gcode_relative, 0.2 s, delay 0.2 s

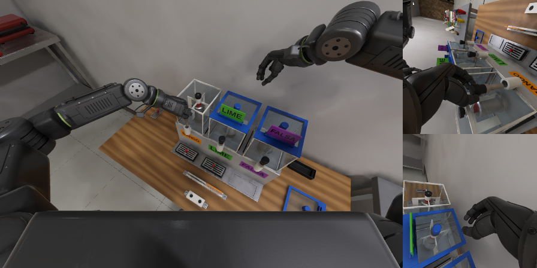R 511 -198 485, 1 21 -98, 98 18 5, 12, tips 12 27 104, 20 52 105, 6 52 105, -9 34 55, -18 33 50. L 503 71 333, 53 -32 -79, 51 86 0, 20, tips 12 -22 105, 20 -55 106, 5 -54 105, -9 -36 47, -18 -35 42. Base. Head 0 57. Camera 124 0 763, 54 0 -84, 0 -100 0

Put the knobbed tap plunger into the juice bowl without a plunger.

T2 G91 G1 X0.0 Y0.0 Z0.0 A0.0 B0.0 C0.0 S5.1
